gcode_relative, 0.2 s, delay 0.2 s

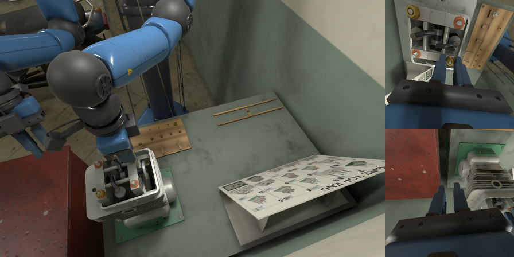R 527 -258 275, 39 16 -91, -39 92 0, 20. L 582 -45 302, 0 1 -100, -98 -19 0, 19. Base. Camera 803 72 714, -54 9 -84, 15 99 1

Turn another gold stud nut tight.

T2 G91 G1 X-0.8 Y-0.3 Z0.5 A0.0 B0.1 C0.2 S8.3
